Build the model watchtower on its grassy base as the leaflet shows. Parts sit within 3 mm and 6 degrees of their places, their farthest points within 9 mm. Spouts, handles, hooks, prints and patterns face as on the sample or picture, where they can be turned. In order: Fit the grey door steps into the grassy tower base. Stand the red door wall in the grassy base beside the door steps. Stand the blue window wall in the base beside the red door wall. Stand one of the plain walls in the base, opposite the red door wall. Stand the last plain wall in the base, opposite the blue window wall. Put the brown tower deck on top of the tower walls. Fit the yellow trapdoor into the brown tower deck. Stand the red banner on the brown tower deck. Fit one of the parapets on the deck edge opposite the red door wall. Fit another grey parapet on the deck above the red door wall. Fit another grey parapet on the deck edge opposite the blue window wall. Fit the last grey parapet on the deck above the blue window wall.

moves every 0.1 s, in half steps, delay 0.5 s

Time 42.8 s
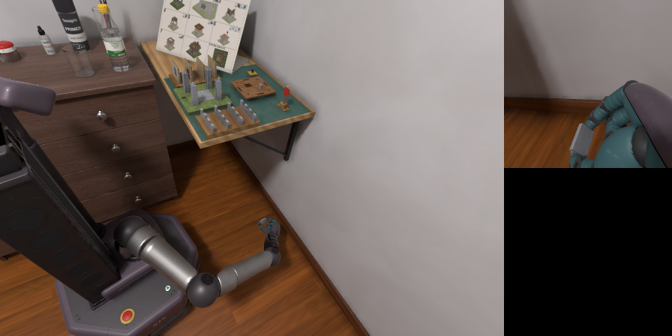C547 R544771413449549571581499559015t515526624i515568625m506545563r490543556l478542551e485708312

R500436500e500438500
R500438500e500438500
R498438501e500438500
R498436501e500438500
R498438501e500440500
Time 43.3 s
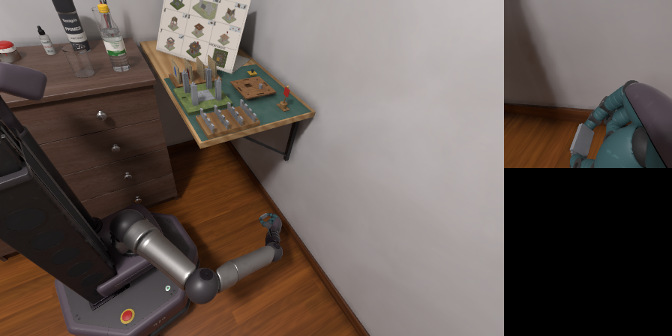C547 R544758412449549571581499559015t515526624i515568625m506545563r490543556l478542551e485696311

R500440500e500442500
R500440500e500442500
R500438500e500440500
R498440501e500442500
R498442501e500444500
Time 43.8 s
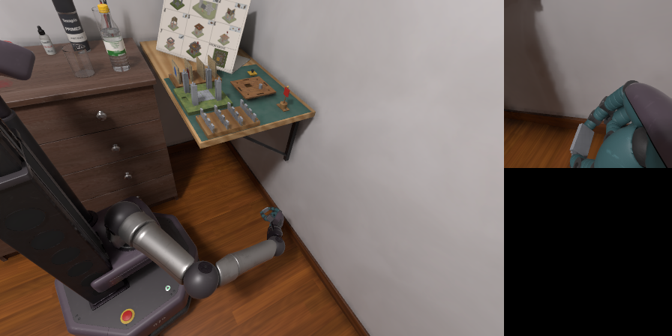C547 R544745413449549571581499559015t515526624i515568625m506545563r490543556l478542551e485683312

R498446501e500446500
R499442498e500444500
R499442498e500444500
R500444500e500446500
R498442501e500444500
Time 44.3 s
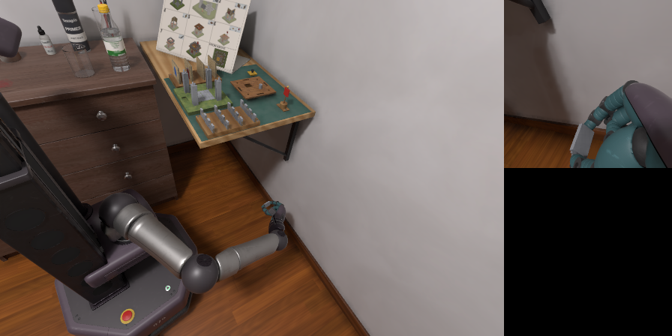C547 R544733413449549571581499559015t515526624i515568625m506545563r490543556l478542551e485671312

R498440501e500442500
R498440501e500442500
R500440500e500442500
R500440500e500442500
R500440500e500442500
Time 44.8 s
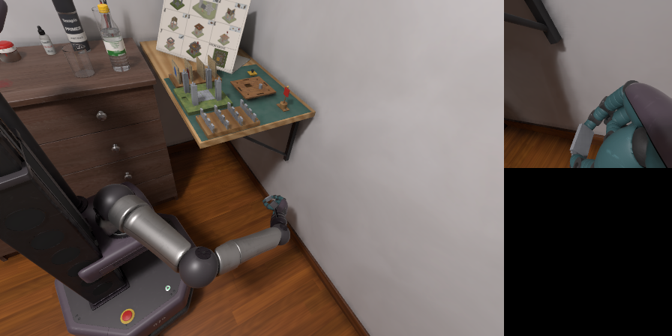C547 R544722412449549571581499559015t515526624i515568625m506545563r490543556l478542551e485659312

R498440501e500442500
R498438501e500440500
R498440501e500442500
R498440501e500440500
R498440501e500442500
